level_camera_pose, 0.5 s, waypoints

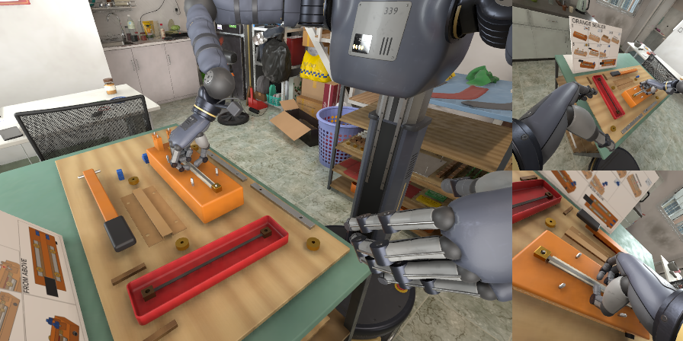R -174 369 589, -3 100 3, -82 0 -57, 3, tips 17 34 106, 18 60 108, 7 43 74, -10 41 65, -21 40 59. L 148 186 213, -19 57 80, 92 -18 34, 96, tips 15 12 123, 21 -106 124, 4 -106 125, -13 -107 122, -28 -104 102. Base. Camera 441, -2 54 84, 100 3 0
R457592397497600503418500443003t500500500i500500500m500500500r500500500l500500500 L537546303481557580592482534096t500500500i500500500m500500500r500500500l500500500 B500500500

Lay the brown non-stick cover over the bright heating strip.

R453588394498600503418500443021t499489501i498513500r500499502
